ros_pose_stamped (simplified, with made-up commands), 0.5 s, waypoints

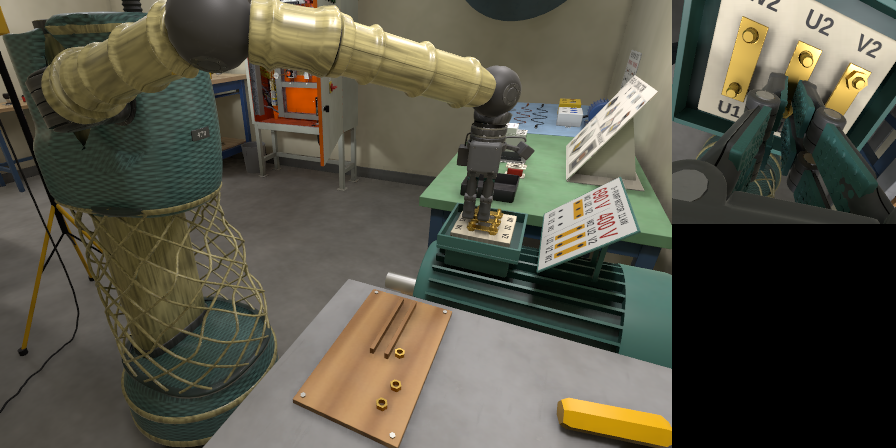R 903 30 88, 0 0 -100, 8 -100 0, 8. Base. Camera 978 -737 420, -41 79 -44, 89 45 -3
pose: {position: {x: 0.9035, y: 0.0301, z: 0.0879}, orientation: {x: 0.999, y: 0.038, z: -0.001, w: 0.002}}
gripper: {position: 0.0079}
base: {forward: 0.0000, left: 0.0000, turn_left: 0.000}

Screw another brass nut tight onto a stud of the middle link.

pose: {position: {x: 0.9041, y: 0.0291, z: 0.0886}, orientation: {x: 0.889, y: -0.458, z: 0.003, w: 0.001}}
gripper: {position: 0.0000}
